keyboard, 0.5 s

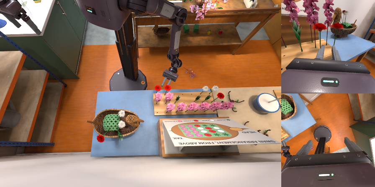R -529 424 505, -1 100 0, -92 -1 39, 110. L 169 889 428, -49 13 -86, -87 1 50, 24. Base. Camera 960, -2 92 38, 100 2 0

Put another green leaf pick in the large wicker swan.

R> d1 s1 L> d87 f6 s62 i7 e1 l5
